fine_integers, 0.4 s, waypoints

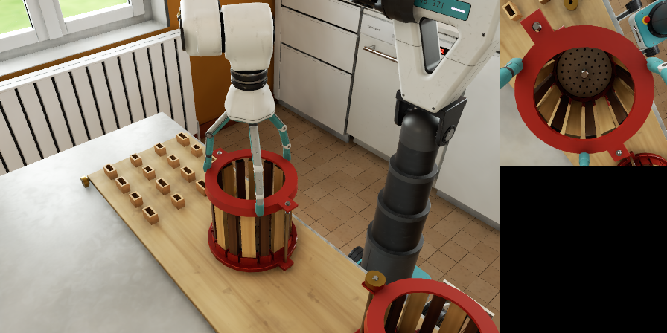R 498 -65 1080, 1 0 -100, -51 86 0, 170, tips 0 -91 200, 80 47 200, -78 46 200. Base. Camera 906 454 1635, -48 -61 -62, -78 63 -2
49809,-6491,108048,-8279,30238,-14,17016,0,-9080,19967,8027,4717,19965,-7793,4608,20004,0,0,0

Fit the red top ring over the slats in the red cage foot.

49770,-6487,106955,-8438,30312,7,15565,0,-5638,20532,3614,1836,20572,-3377,1911,20550,7,3,0
